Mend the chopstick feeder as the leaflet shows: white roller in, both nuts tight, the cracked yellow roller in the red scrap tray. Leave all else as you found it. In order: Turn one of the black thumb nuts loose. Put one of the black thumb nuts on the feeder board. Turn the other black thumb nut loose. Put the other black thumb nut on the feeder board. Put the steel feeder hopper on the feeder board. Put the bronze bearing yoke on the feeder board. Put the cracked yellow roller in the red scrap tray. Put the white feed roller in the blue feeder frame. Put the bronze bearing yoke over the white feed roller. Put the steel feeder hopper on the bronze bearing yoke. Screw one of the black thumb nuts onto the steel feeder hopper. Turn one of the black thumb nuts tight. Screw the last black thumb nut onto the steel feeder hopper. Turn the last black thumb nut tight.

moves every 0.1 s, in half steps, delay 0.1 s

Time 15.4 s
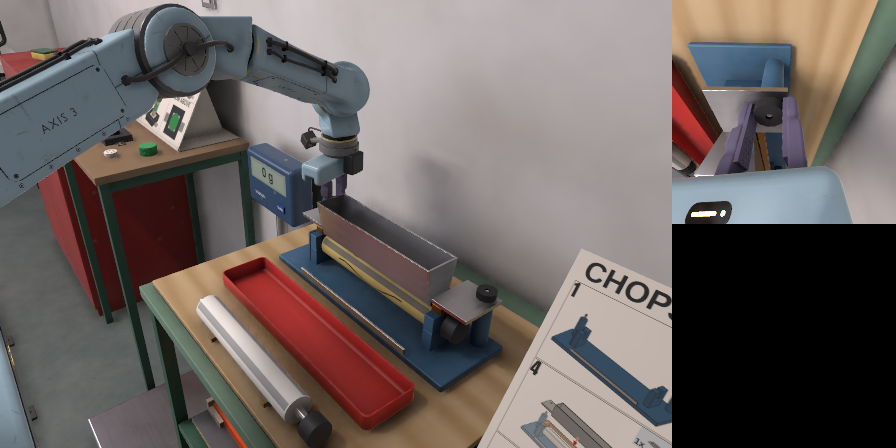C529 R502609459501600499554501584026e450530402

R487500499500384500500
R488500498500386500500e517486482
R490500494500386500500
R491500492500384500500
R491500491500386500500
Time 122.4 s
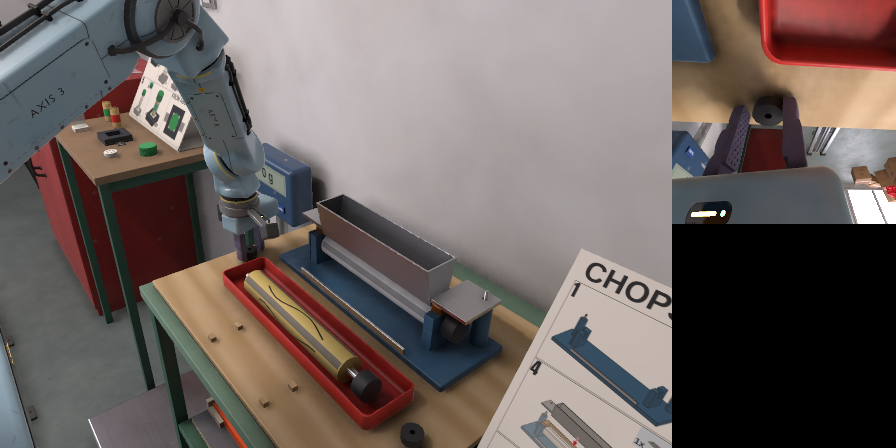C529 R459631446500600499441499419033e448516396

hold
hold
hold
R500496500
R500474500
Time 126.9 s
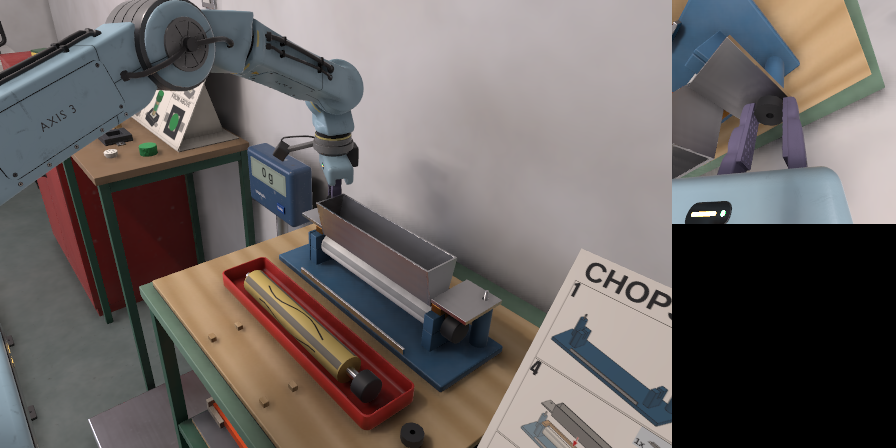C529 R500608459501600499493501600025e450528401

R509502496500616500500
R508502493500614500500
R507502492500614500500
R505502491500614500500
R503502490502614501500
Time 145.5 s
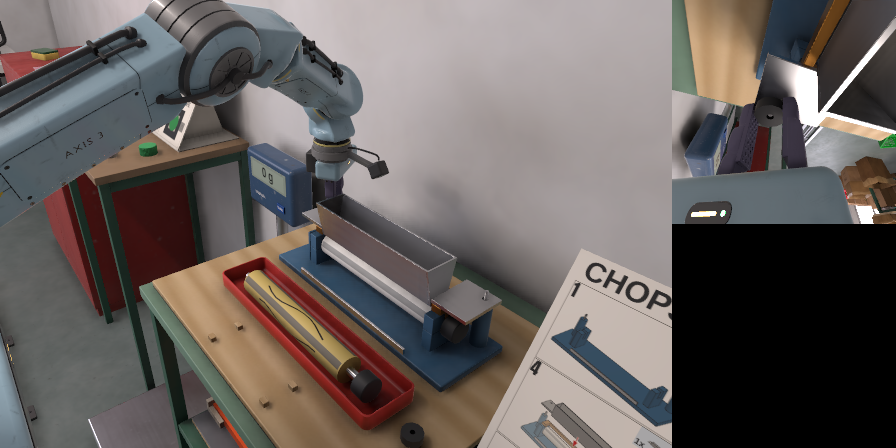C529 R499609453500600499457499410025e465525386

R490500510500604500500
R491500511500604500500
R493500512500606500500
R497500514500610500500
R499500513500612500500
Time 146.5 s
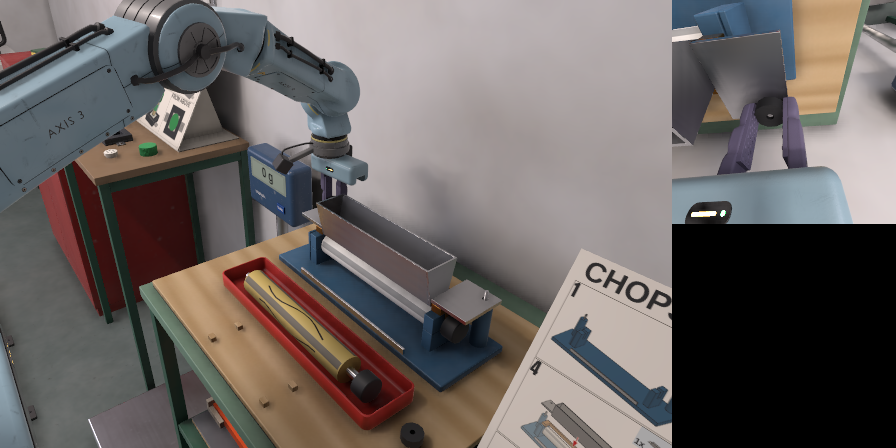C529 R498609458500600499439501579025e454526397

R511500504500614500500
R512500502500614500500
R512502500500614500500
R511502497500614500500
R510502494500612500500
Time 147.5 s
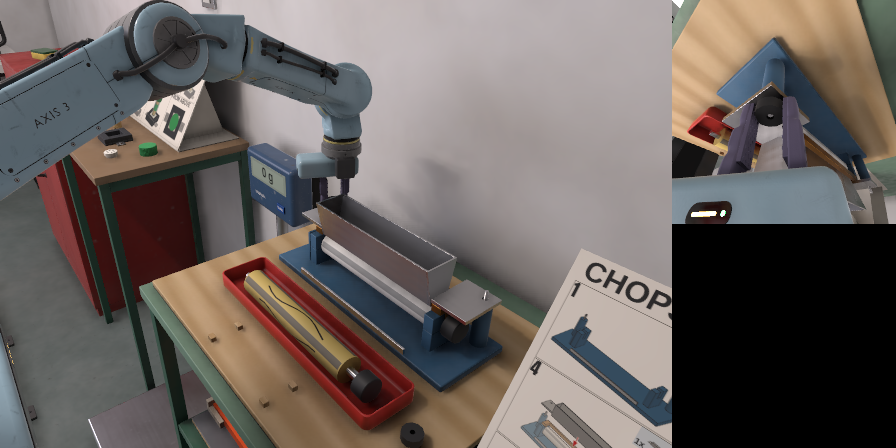C529 R503609456500600499600500509025e447530404

R495502488500614500500
R494502490500590500500
R496502495500546500500
hold
hold
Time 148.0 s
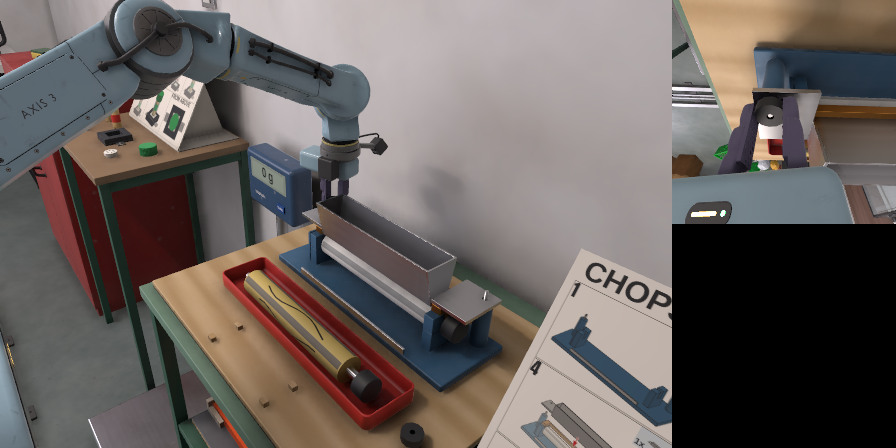C529 R503609454501600499579499439025e442530406

R501500498500500500510
R504500497500492500500
R506500501500452500500
R509500508500412500500
R507500513500394500500
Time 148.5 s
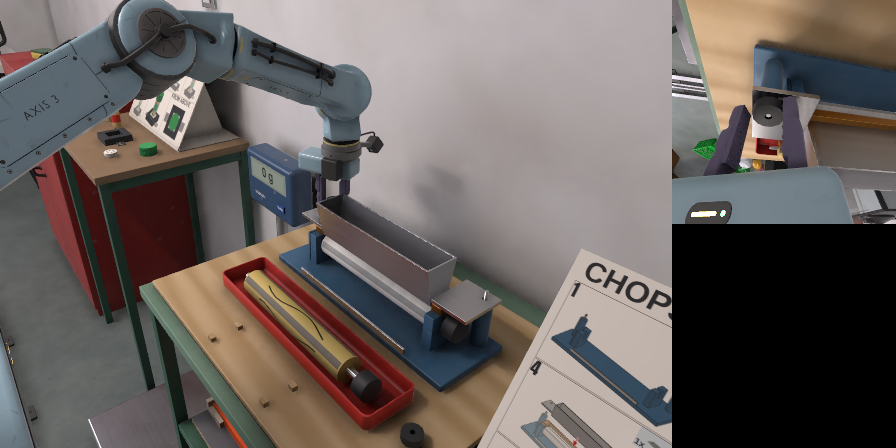C529 R504609454501600499591499459035e443530406

R503500515500390500500
R498500515500390500500
R497500514500390500500
R492500514500390500500
R489498512500390500500
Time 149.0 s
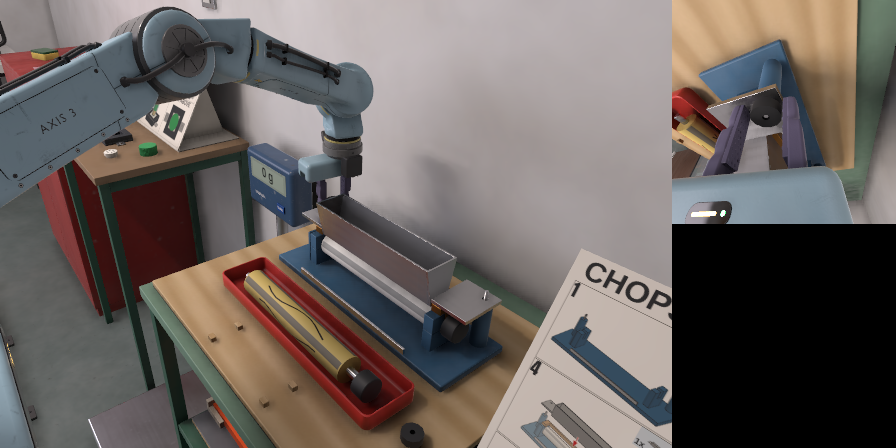C529 R504609458500600499582500557035e449532403

R488498509500390500500
R485500506500392500500
R485502503500388500500
R484500500500386500500
R483500497500386500500
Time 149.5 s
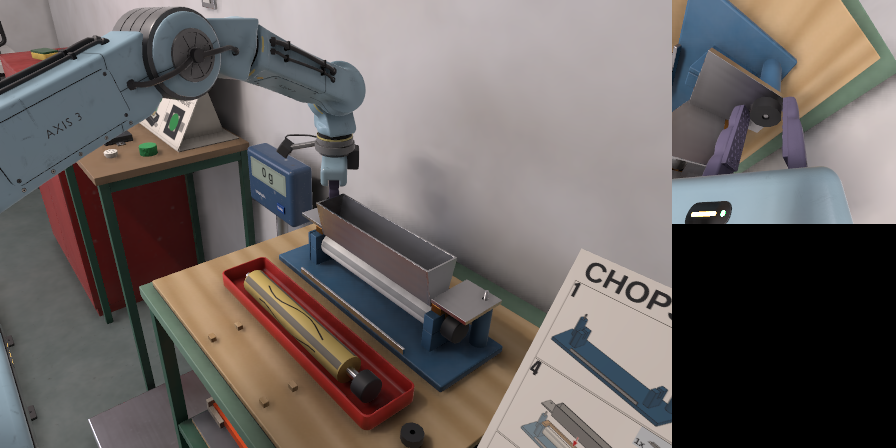C529 R500609460500600499491501600035e451530401

R483500493500384500500
R487500490501384498500
R489500487501386498500
R493498484500386500500e524484474
R495500484498386499500
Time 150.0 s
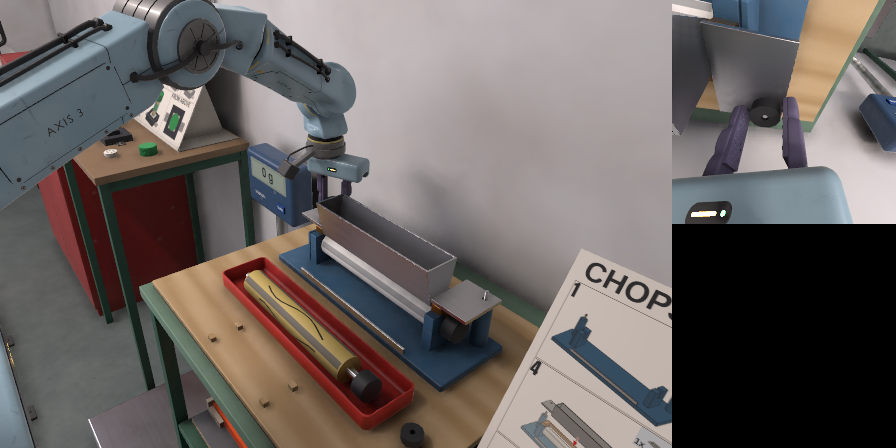C529 R496609458500600499408501539035e454525396

R500500484500390500500
R502500485500390500500
R508500486500390500500
R510500490500396500500
R512500495500406500500
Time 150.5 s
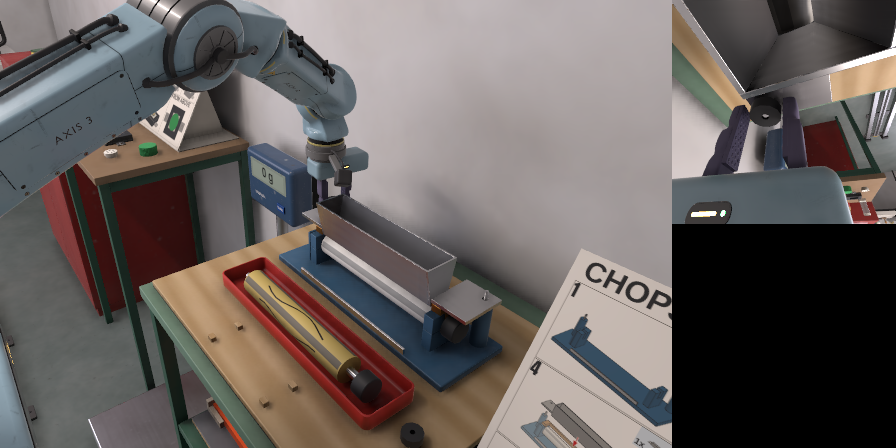C529 R497609454500600499420500440035e460523390

R508500498500442500500
hold
hold
hold
R502500501500504500465
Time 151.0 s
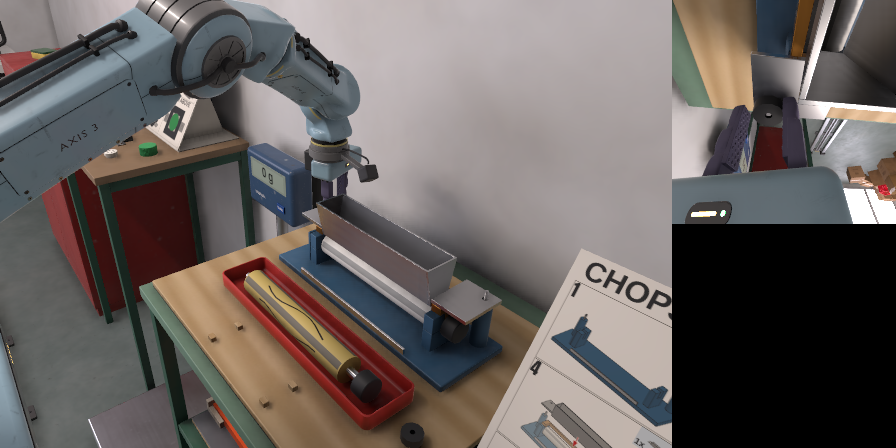C529 R498609453501600499446499416035e463524388

R501500503500514500500
R497500505500548500500
R493500508500584500500
R494500510500602500500
R496500511500606500500
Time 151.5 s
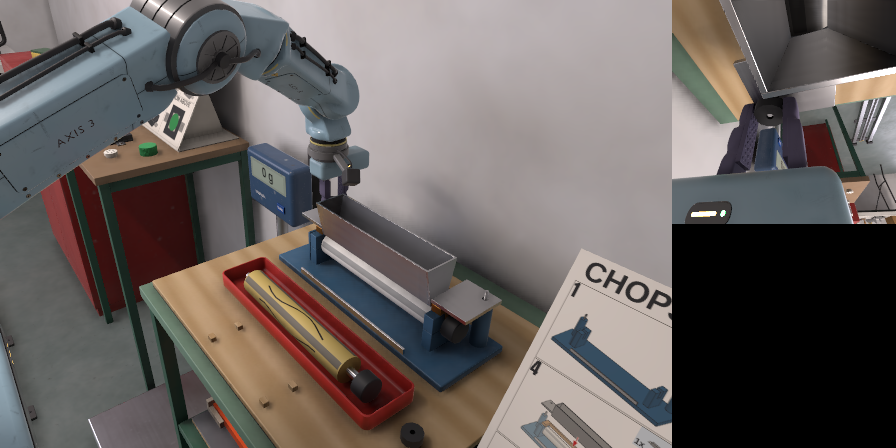C529 R498609454500600499415500448025e461524390

R498500512500608500500
R500500512500610500500
R502500513500612500500
R505500512500614500500
R506500510500612500500
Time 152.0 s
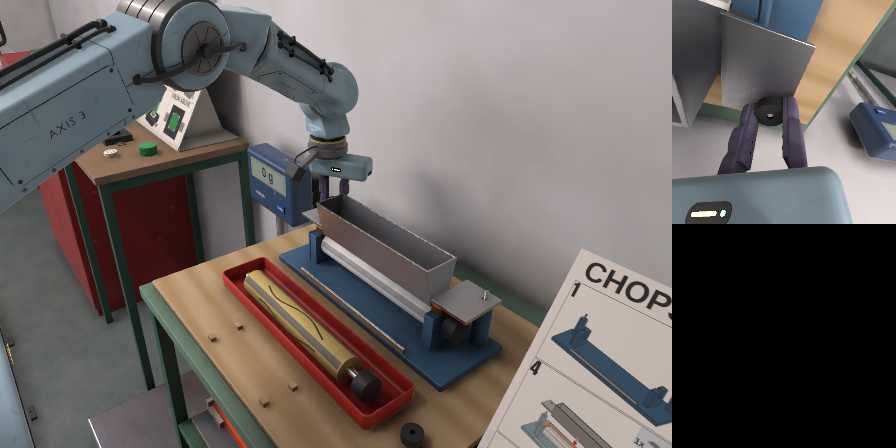C529 R498609457500600499412501547025e455525395

R509500508500612500500
R510500506500612500500
R511500504500612500500
R511500501500612500500
R513500498500612500500e496510507
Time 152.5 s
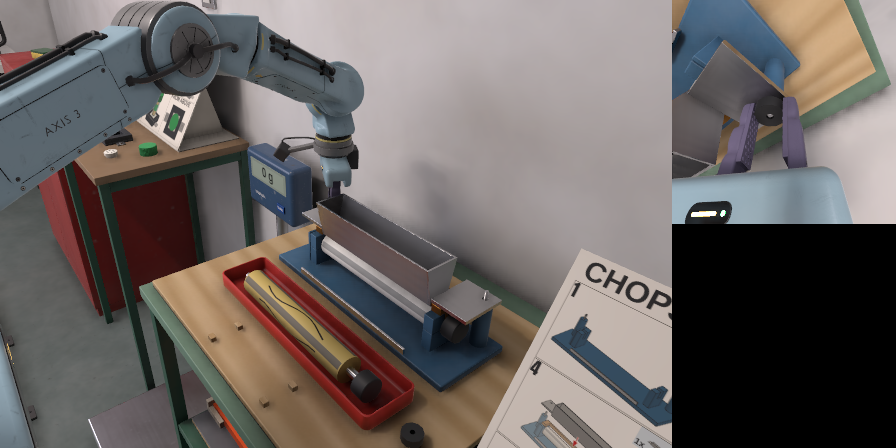C529 R500609459500600499498501600025e451529400

R512500495500614500500
R510500494500614500500
R508500491500614500500
R506500490500612500500
R504500489500612500500
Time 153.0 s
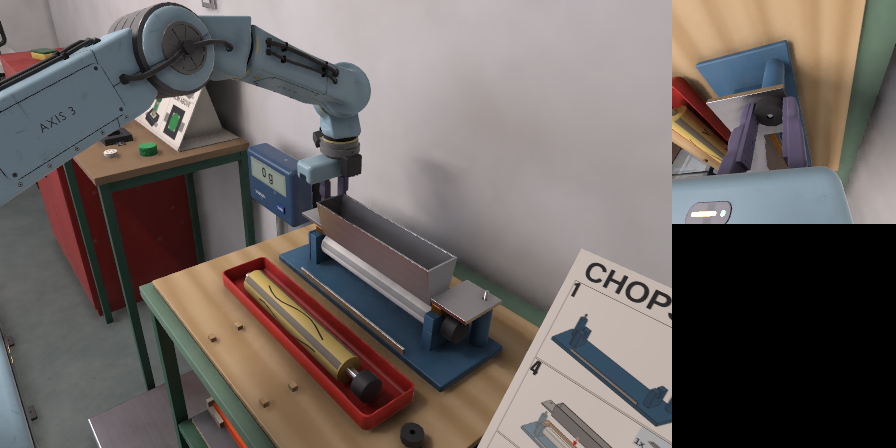C529 R503609457501600499586500551025e449530402

R502500492500576500500
R500500496500532500500
hold
hold
R501500498500504500510
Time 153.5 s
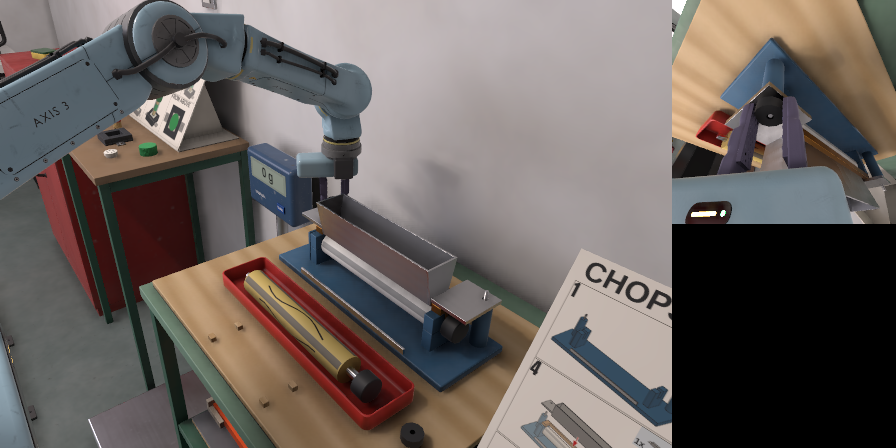C529 R503609456501600499599499511025e447530404

R503494499
R504472497
R506448494500498500500
R506428476500476500500
R511422451500452500500
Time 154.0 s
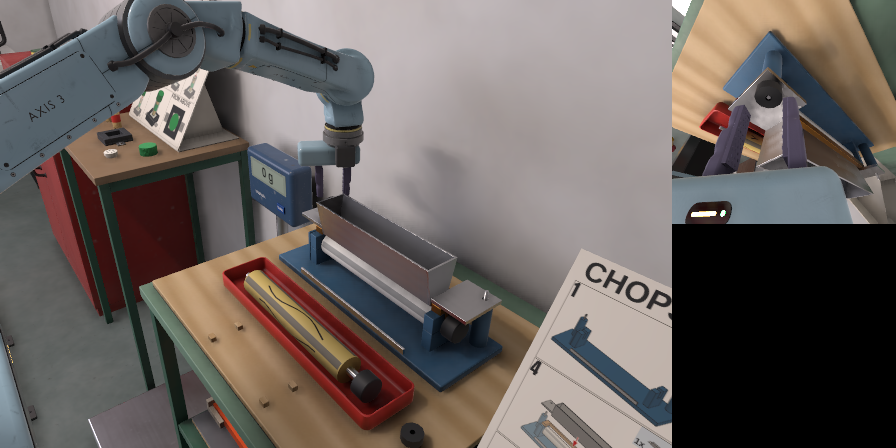C529 R504601455501600499599499513035e447527403

R514436425500426500500
R516458410499408502500
R517478400499398502500
R517490395500396500500
R515502396498394499500
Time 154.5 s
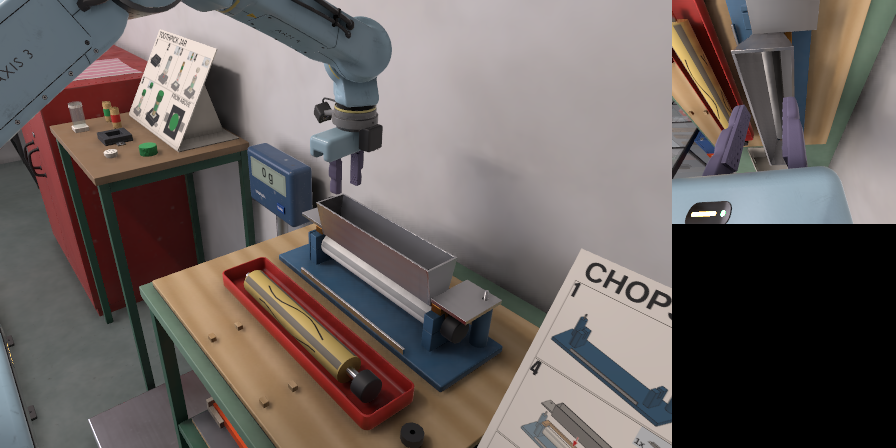C529 R508589432500600499561501579035e449506388

R515506396498394499500
R515512396500394500500
R517514392500394500500
R515518396498394499500
R515522396498394499500e537484413
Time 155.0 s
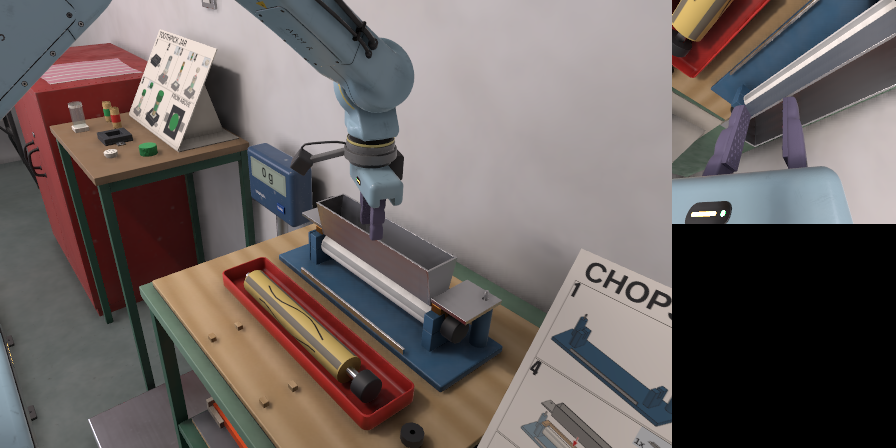C529 R513592404500600499467501594035e457494366

R516524394499394502500
R516526394499394502500
R513530395500394500500
R513532395500396500500
R516534394500394500500
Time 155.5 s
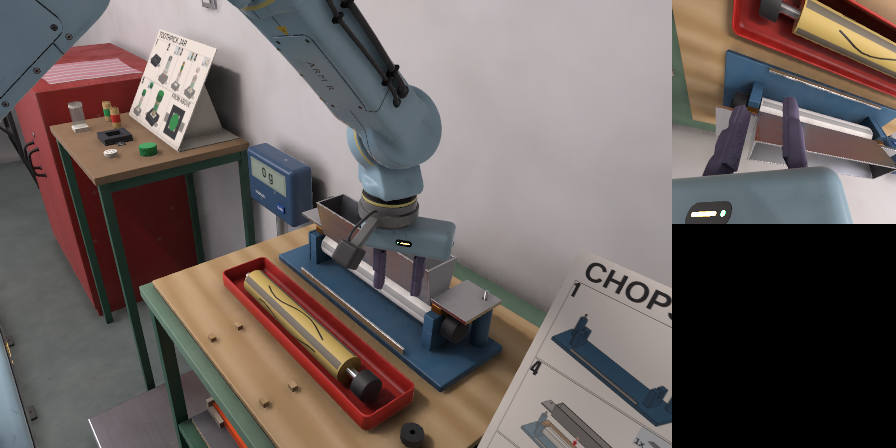C529 R516599376500600499403500523035e467492343

R516536394500394500500
R514538398500398500500
R512540408500408500500
R510538430500428500500
R507530456500454500500
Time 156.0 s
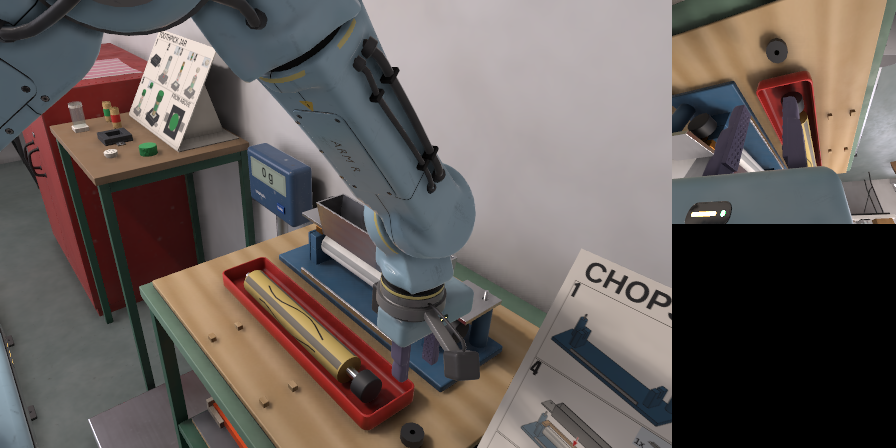C529 R520609349499600499423499436035e474497319

R503518479500478500500
R501508494500494500500
hold
hold
R500522500
R500548500
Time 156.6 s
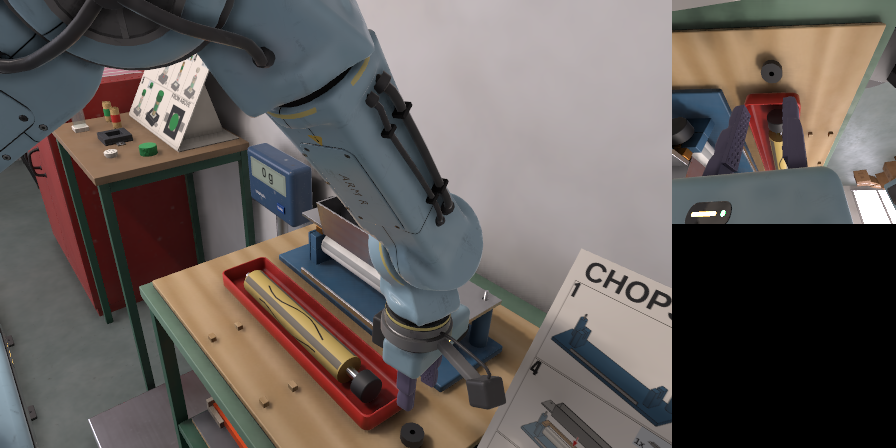C529 R520612345500600499434499425035e476500314

R500568500
R500572500
R501560503
R503542504
R501520503
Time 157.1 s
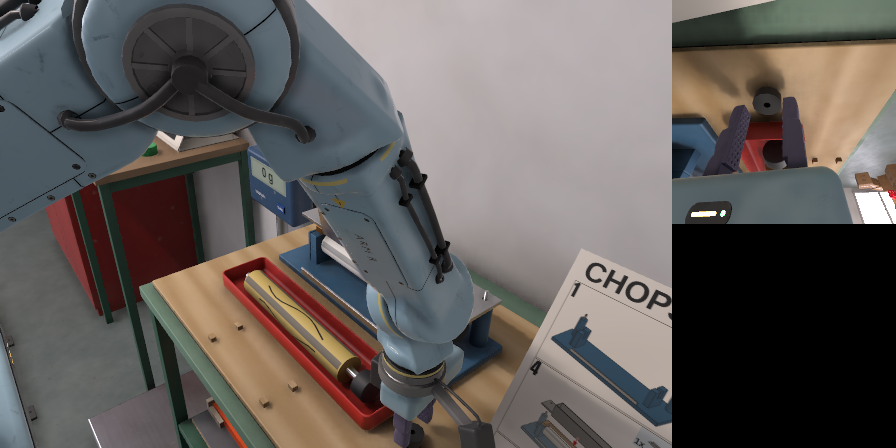C529 R520628345499600499433499425035e483510317

hold
hold
R500500500
R500500500500502500465
hold
hold
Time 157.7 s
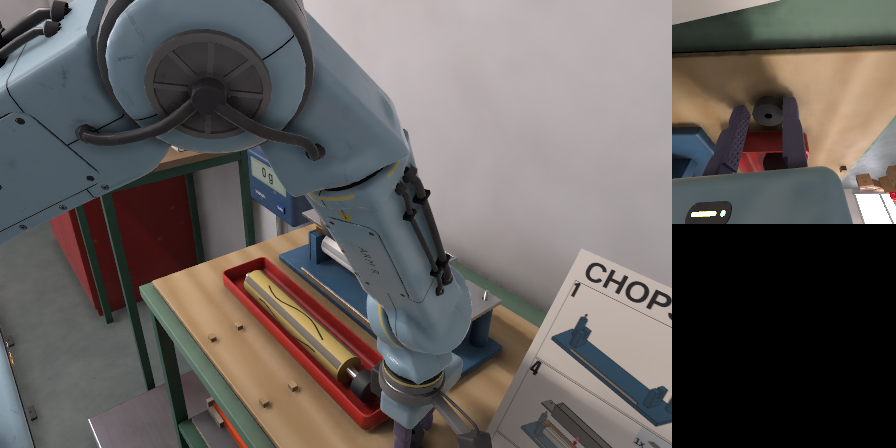C529 R520631345500600499433499426034e484512318

hold
hold
hold
R500496500
R500478500
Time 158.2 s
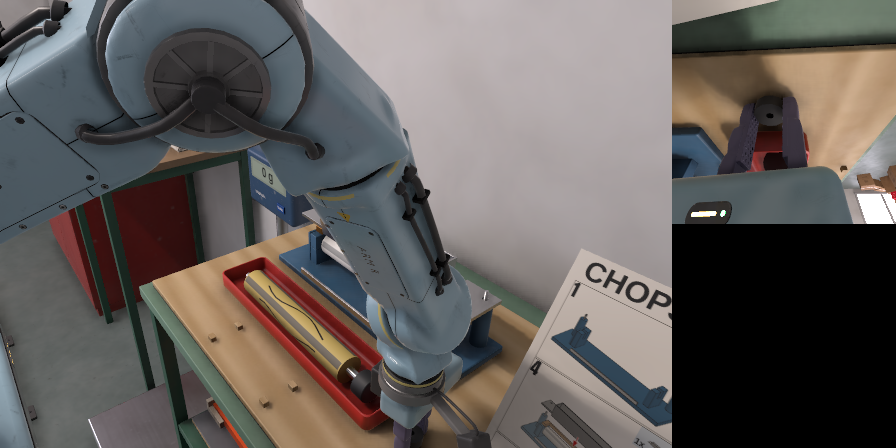C529 R520631345500600499433499426025e484512318

R503456504500502500500
R514436519500512500500
R527426538500522500500
R534420554500530500500
R538418563500534500500
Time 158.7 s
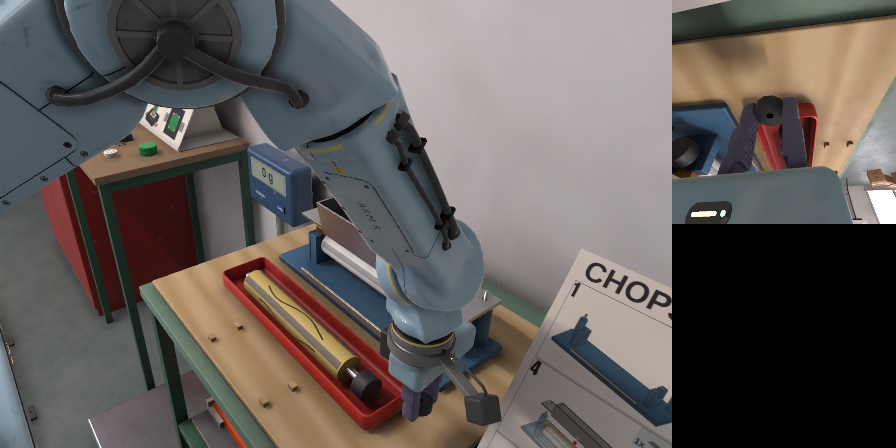C529 R523618349500600499427499432025e480505319

R543420567500538500500
R548424570500540500500
R549430573500542500500
R551436577500544500500
R554452580500548500500
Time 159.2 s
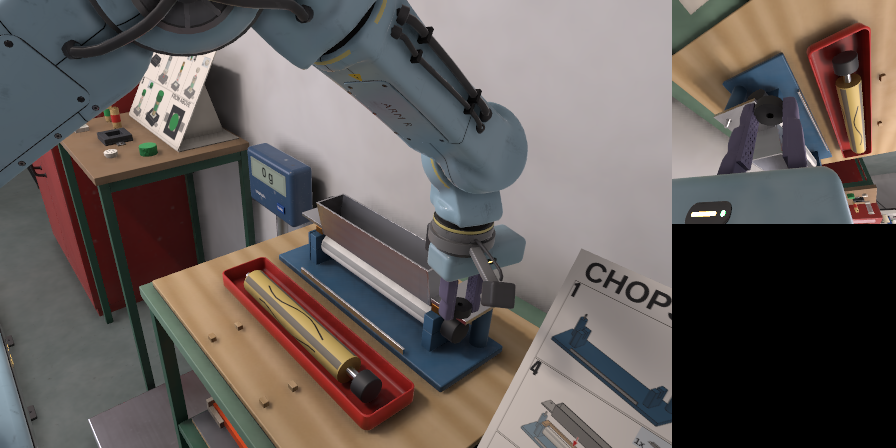C529 R536597368500600499407499463025e477501331

R554472583500548500500
R545516571500540500500
R532556550500528500500
R517564523500514500500
R508550507e515534502
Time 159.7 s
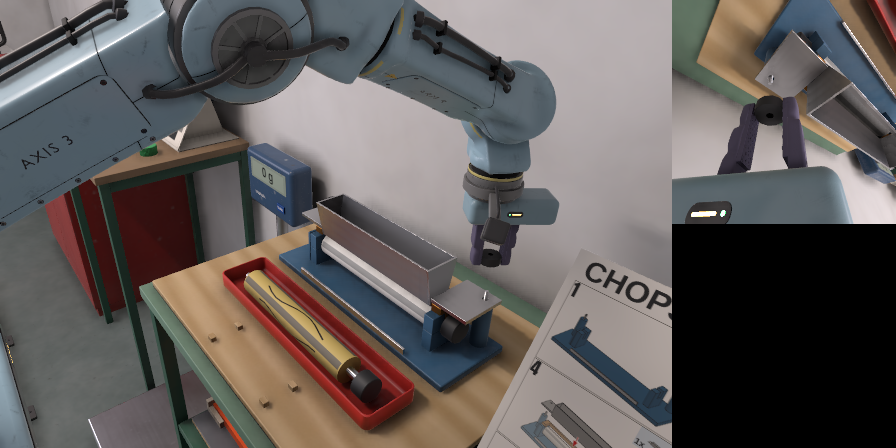C529 R548596387499600499400499501025e482516348

R502526501
R500510500
hold
hold
R501502498500502500500
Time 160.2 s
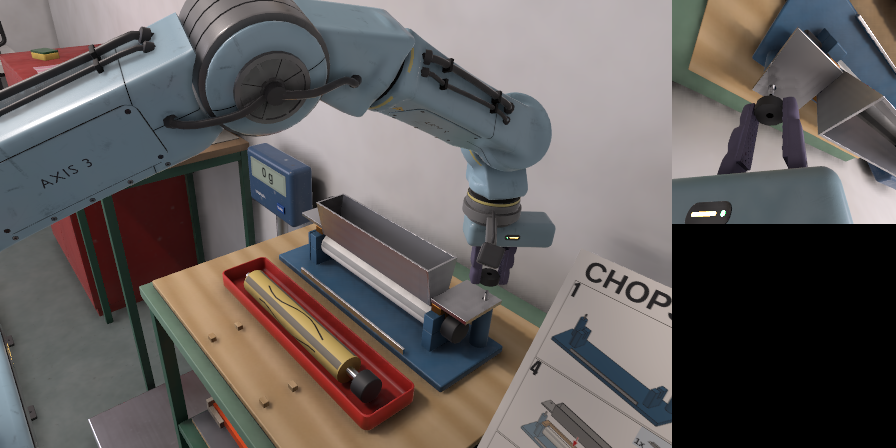C529 R549603388500600499400500502025e484520349

R499504497
R499510497
R499516497
R500518500
R500516500
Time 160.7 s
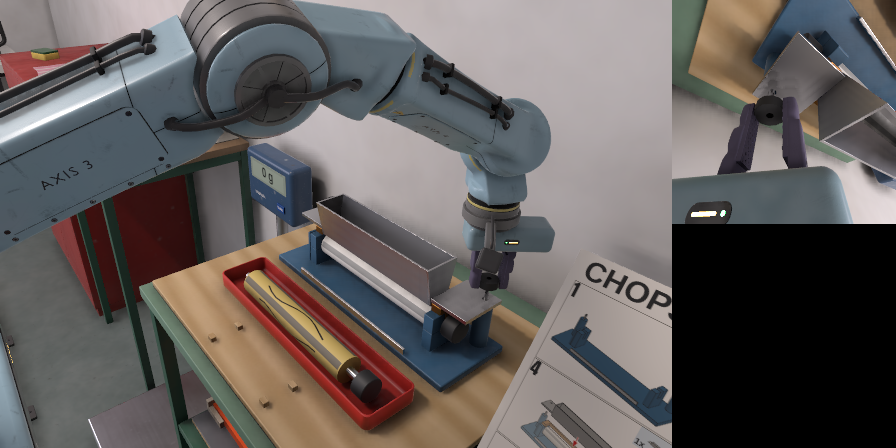C529 R549605387500600499400500503025e484521349

R500516500
R500516500500506500500
R500508504500544500500
R501502510500586500500
R503500511500606500500
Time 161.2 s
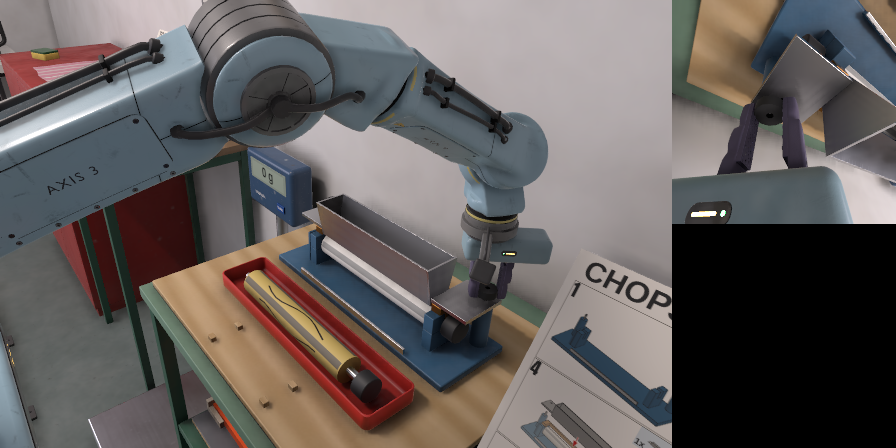C529 R549608388500600499401500516025e485523350

R506500510500610500500
R507500508500612500500
R508500507500612500500
R510500503500614500500
R511500501500614500500
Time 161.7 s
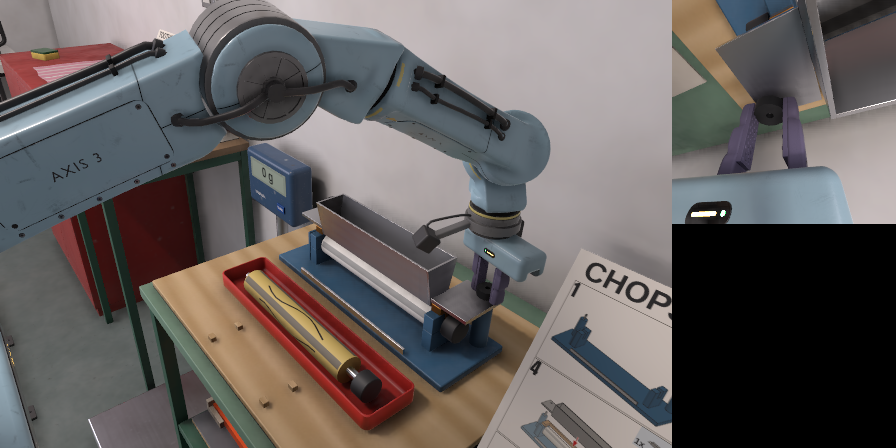C529 R551608390500600499463501593025e483525358

R510500499500614500500
R509500496500614500500
R507500495500614500500
R507500492500614500500
R505500491500614500500e498506508
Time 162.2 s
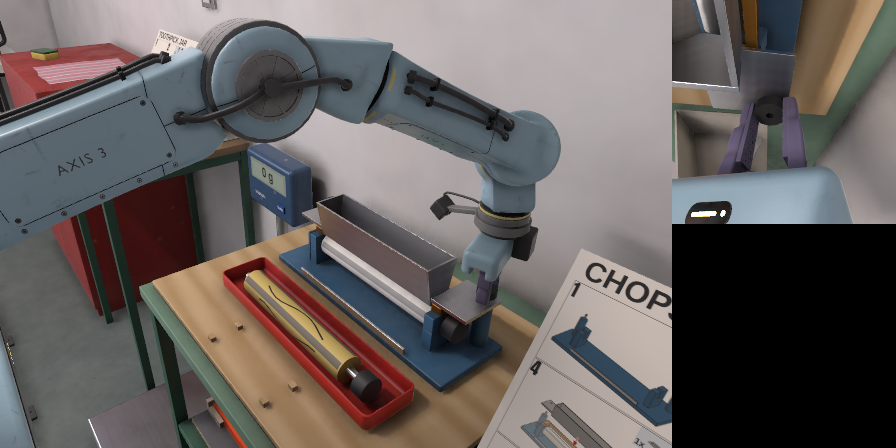C529 R554608390500600498563501577025e482528363

R503502490500614500500
R501502489500614500500
R499502490500614500500
R496502491500614500500
R494502490500614500500
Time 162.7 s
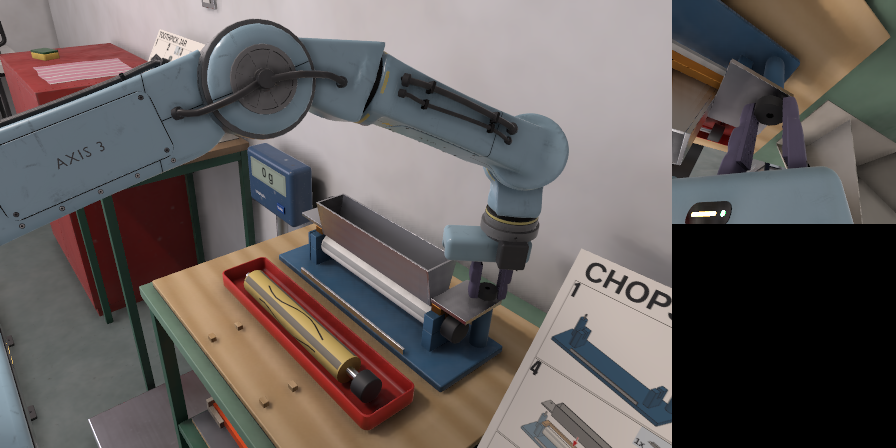C529 R555608387500600498598500482025e481530367

R491502492500614500500
R490502494500610500500
R493500496500574500500
R496500500500532500500
hold
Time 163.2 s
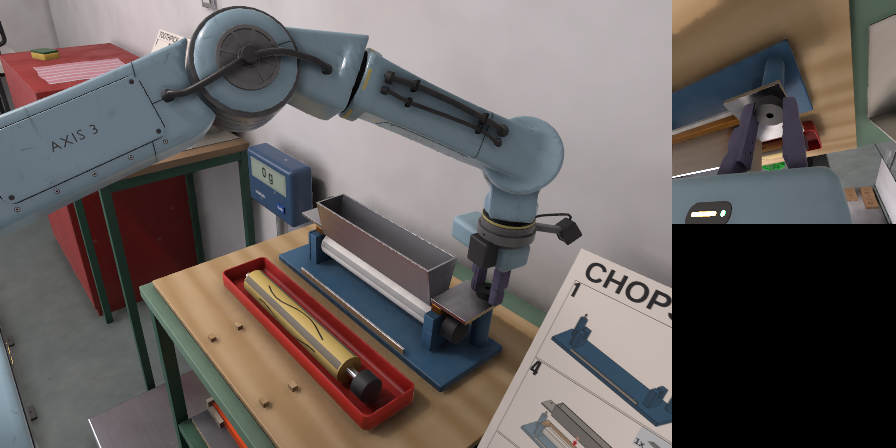C529 R553608384499600498542499409025e477529372

hold
R501500498500498500510
R502500497500490500500
R508500498500452500500
R514500503500410500500
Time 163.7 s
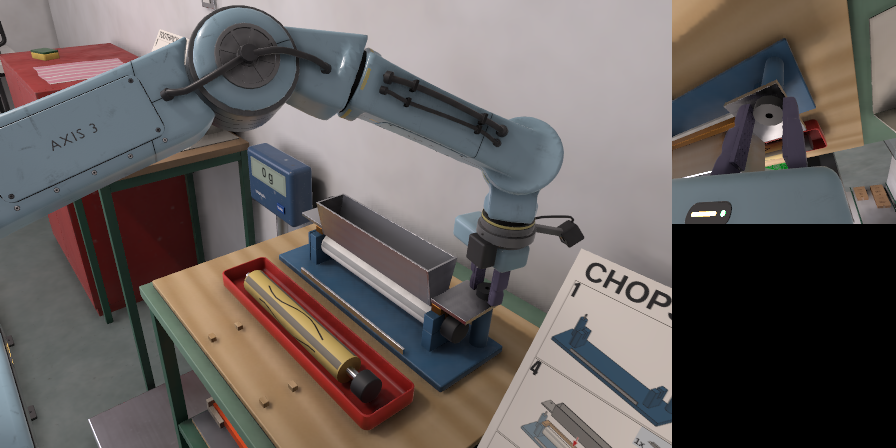C529 R553608384499600498541499409035e477529372

R513500510500390500500
R509500512500388500500
R506500515500388500500
R503502515500388500500
R499500518500390500500
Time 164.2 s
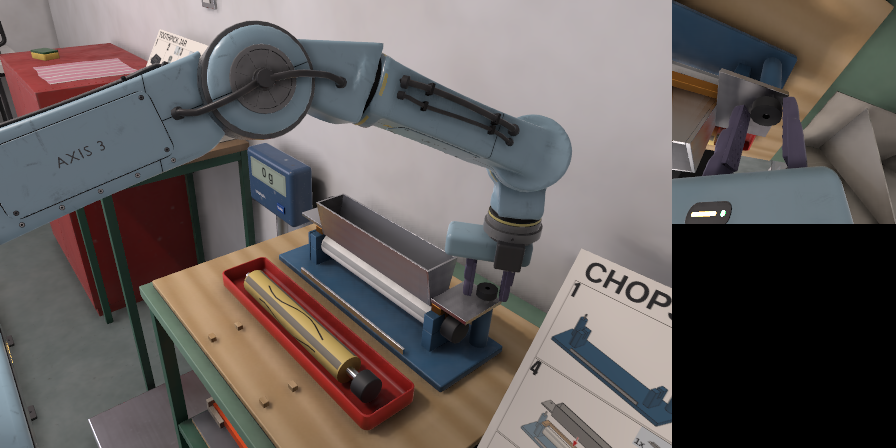C529 R556608386500600498598500482035e481531366

R496500516500386500500
R492500514500388500500
R489500512500388500500
R488498509500388500500
R487500507500388500500
